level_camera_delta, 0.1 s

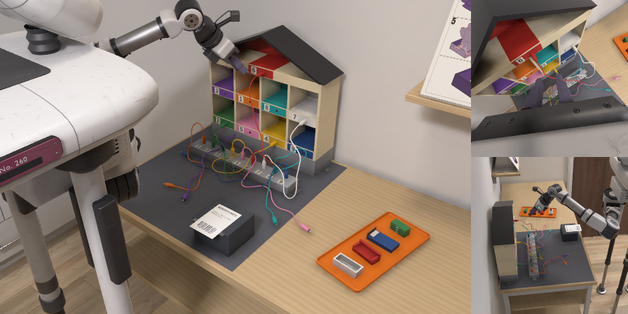R 4 515 1289, 57 77 31, 47 0 -88, 26. Base. Camera 865, -1 53 85, 100 2 0

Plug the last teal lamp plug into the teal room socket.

R491516472499521501500 B500500500
